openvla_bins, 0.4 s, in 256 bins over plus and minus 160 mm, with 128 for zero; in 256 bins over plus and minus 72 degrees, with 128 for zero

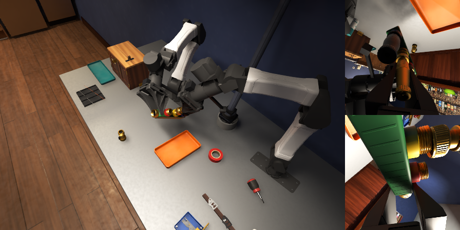R -54 -6 819, -11 91 -39, 69 -21 -69, 36. L 51 -25 809, -68 26 69, -27 79 -56, 24. Camera 807, 0 -66 -75

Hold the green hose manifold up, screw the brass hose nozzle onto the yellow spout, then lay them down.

128 128 128 128 128 128 87 129 126 130 103 138 154 47
